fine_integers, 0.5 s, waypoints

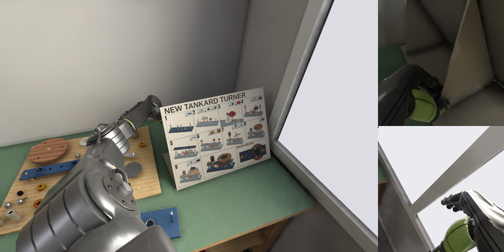R 405 -208 383, 0 -1 -100, 98 18 0, 96, tips 15 -12 123, 21 106 124, 4 106 125, -13 107 122, -28 104 102. L 399 522 45, -21 -51 -84, -89 46 -5, 0, tips 16 -40 124, 22 -53 125, 6 -50 124, -12 -44 120, -28 -49 110. Base. Head 52 38. Camera 76 70 595, 48 62 -62, 79 -62 0
40481,-20807,38346,20091,24135,-92,9600,1497,-1205,12306,2110,10566,12424,396,10633,12532,-1253,10669,12162,-2814,10436,10223,39940,52223,4520,13513,-22613,4673,0,1638,-4006,12353,2175,-5302,12492,590,-5024,12443,-1189,-4411,12034,-2795,-4923,10953,0,0,0,9082,6629

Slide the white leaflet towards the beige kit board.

40452,-20823,38355,20099,24145,-82,9600,1492,-1200,12307,2112,10562,12425,393,10631,12533,-1256,10666,12164,-2816,10434,10224,40074,52770,4509,13417,-22704,4503,0,1580,-7457,10459,1949,-3201,11457,502,-4021,11869,-1184,-4392,12025,-2786,-4920,10953,10,6,-2,9067,6629
